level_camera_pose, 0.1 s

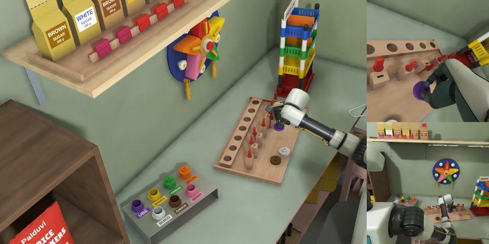R 283 1159 1311, 0 100 0, -23 0 97, 1, tips 15 35 124, 16 58 125, 7 44 65, -9 41 57, -21 40 52. Base. Camera 1250, -7 65 76, 99 10 0
R571790578500600500477500597001t500500500i500500500m500500500r500500500l500500500 B500500500

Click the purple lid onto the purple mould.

R566779577501600500479500598000t502512496i502488496m500501498r499501499l500501499
